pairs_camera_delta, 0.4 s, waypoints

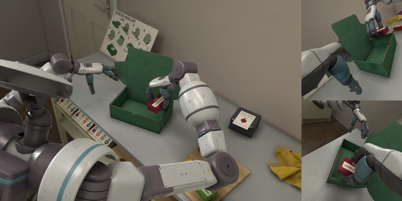R 33 9 1439, -3 78 62, -80 -39 45, 53, tips 21 19 153, 30 92 155, 6 94 154. L -242 -84 1550, 36 62 70, -86 52 -2, 119, tips 21 14 152, 29 -128 154, 6 -130 154. Base. Camera 1059, 2 -77 -63

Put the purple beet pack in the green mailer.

R: position x=-32 y=+26 z=+67 rotation rx=+0.4 ry=-6.4 rz=-5.2 grip=-15 thumb thumb_x=+3 thumb_y=+12 thumb_z=-1 index index_x=+0 index_y=-10 index_z=-1 middle middle_x=+0 middle_y=-2 middle_z=+0 | L: position x=+0 y=+0 z=-1 rotation rx=+0.0 ry=+0.1 rz=-0.1 thumb thumb_x=+1 thumb_y=+0 thumb_z=+0 index index_x=+0 index_y=-2 index_z=+0 middle middle_x=+0 middle_y=+0 middle_z=+0 | base forward=+0 left=+0 turn_left=+0.0
